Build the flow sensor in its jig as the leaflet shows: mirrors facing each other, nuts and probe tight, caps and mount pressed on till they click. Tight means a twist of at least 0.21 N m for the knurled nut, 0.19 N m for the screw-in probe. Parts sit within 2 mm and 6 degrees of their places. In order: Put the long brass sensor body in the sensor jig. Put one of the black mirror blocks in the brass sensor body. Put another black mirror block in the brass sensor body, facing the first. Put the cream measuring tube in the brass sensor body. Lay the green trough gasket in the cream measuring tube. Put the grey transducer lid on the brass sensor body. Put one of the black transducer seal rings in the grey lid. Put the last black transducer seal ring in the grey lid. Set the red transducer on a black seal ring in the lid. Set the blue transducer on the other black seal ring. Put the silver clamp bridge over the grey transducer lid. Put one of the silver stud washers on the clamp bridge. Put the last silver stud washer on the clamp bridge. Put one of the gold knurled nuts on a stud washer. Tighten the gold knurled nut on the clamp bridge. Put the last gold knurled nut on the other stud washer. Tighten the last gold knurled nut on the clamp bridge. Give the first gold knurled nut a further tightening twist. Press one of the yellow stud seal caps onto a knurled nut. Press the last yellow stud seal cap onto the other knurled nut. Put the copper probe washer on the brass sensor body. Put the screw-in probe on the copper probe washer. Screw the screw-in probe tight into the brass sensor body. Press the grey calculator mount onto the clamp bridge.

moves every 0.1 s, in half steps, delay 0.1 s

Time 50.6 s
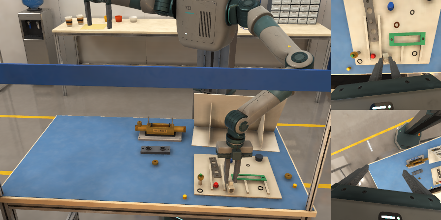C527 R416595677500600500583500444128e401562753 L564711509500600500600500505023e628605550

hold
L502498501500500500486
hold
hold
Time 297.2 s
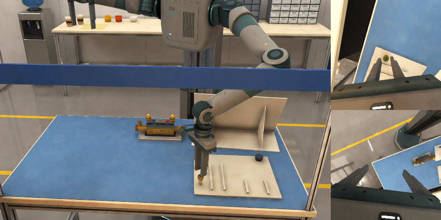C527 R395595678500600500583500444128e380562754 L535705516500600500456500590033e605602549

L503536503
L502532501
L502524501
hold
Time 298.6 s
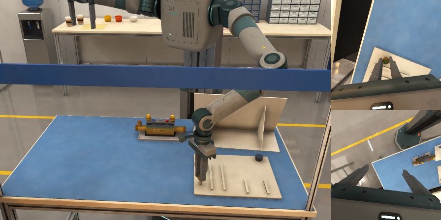C527 R395595678500600500583500444128e380562754 L535712517500600500456500590023e604605549

hold
L502486501
L502470501
L502452501
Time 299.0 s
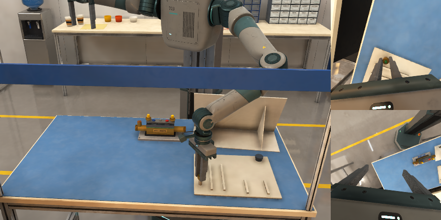C527 R395595678500600500583500444128e380562754 L535711517500600499456500590023e605605549

L502442501
L503448503
L502460501
hold
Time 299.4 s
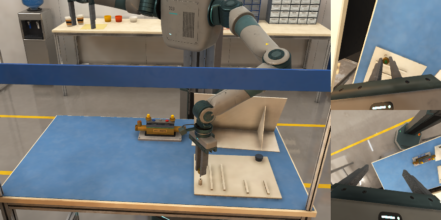C527 R395595678500600500583500444128e380562754 L535702517500600499456501590023e607601549

L502490501
L502496501
hold
hold
B497501500
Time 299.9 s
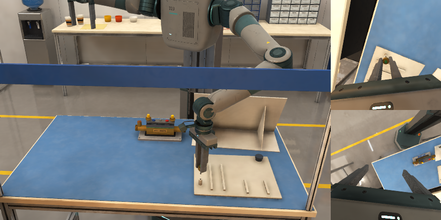C527 R395595678500600500583500444128e380562754 L535701516500600500456500590023e607600549

B487504500
B473509500
B460513500
B451516500
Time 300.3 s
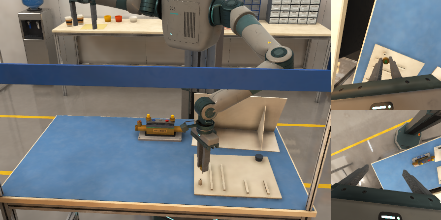C527 R400596682501600501583500444128e389563761 L540701521501600500456500590023e617600555

B446518500
B445518500
B449516500
L494502495501500498500 B458514501
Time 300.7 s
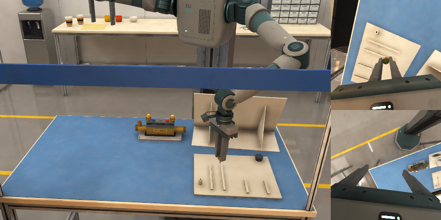C527 R423594699500600500583500444128e408562776 L562700537499600499456500590023e635600571

L494502498 B469510500
B483506500
L497500500
hold
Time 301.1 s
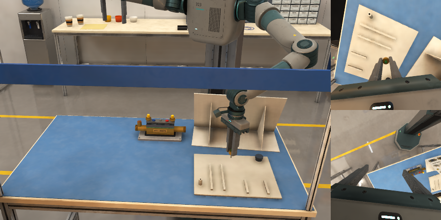C527 R432595706500600500583500444128e415562781 L571700544500600500456500590023e642600576

hold
hold
hold
hold
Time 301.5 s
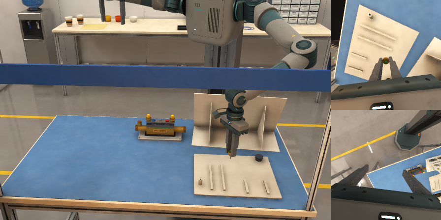C527 R430595704500600500583500444128e415562781 L570701543500600500456500590023e643600576

hold
hold
hold
hold
